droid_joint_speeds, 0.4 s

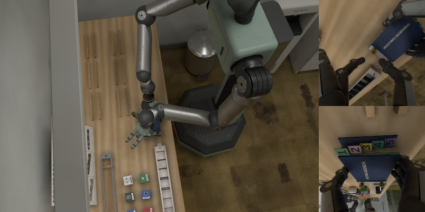R joints 65 12 -114 79 -31 -11 -23, 467 91 31, 8 44 -90, -99 13 -2, 103, tips 0 -64 144, 23 55 147, 0 57 147, -23 56 147. L joints 12 7 -24 94 43 -102 7, 518 180 103, 7 2 -100, -90 -43 -7, 32, tips 0 26 145, 23 -103 129, 0 -24 147, -23 -102 129. Torso joints 905. Base. Camera 551 625 1758, -8 -32 -94, -97 26 -1

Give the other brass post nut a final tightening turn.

[0.00, 0.00, 0.00, -0.01, 0.00, 0.01, -0.01, 0.13, 0.000, -0.012, 0.001, 0.000, 0.018, 0.001, 0.000, 0.016, 0.001, 0.000, 0.015, 0.001, -0.25, 0.17, 0.10, 0.47, 0.03, 0.12, -0.06, 0.68, 0.000, 0.009, 0.000, 0.000, 0.000, 0.000, 0.000, -0.008, 0.000, 0.000, 0.000, 0.000, 0.000, 0.000, 0.000, 0.000]
